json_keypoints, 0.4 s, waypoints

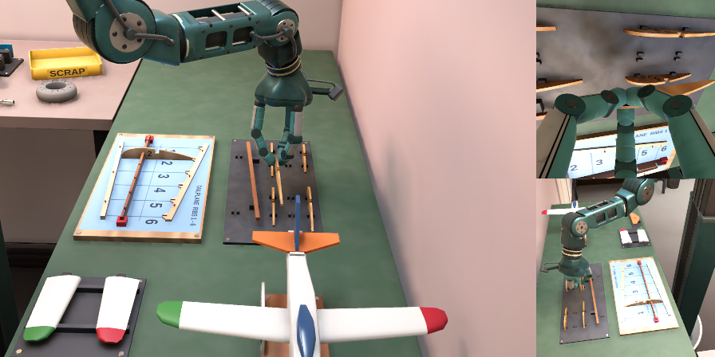R 380 275 64, 0 -26 -97, -28 -93 25, 0, tips 0 -6 151, 6 3 151, -9 5 153. Base. Camera 506 -755 598, -12 87 -49, 99 16 4
{"arm": {"points": [379.7, 306.3, 179.8, 382.6, 284.1, 61.5, 377.1, 265.6, 66.6], "thumb": [0.0, -6.4, 150.8], "index": [5.6, 3.2, 151.3], "middle": [-9.3, 5.3, 152.8]}, "base": [0.0, 0.0, 0.000]}

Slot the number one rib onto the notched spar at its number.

{"arm": {"points": [272.2, 335.5, 183.6, 280.6, 329.4, 61.9, 289.5, 286.7, 73.0], "thumb": [0.0, 14.5, 136.3], "index": [-21.2, -12.3, 127.6], "middle": [21.1, -12.3, 127.4]}}
